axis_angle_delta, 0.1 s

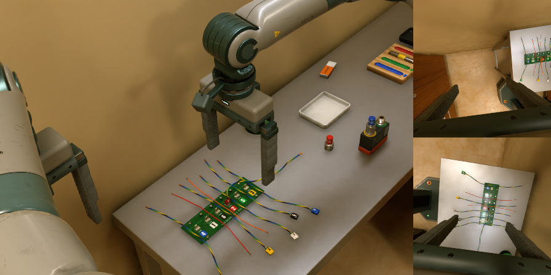R 557 93 141, 0 0 -100, 100 0 0, 128. L 558 462 257, 0 0 -100, 0 -100 0, 128. Camera 39 591 869, 57 -47 -68, -69 -71 -9

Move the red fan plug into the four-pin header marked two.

right position: -0.9 -0.6 1.0; rotation: -0.37 0.92 0.13 0.3
left position: 0.0 0.0 0.0; rotation: 0.78 -0.63 -0.08 0.1
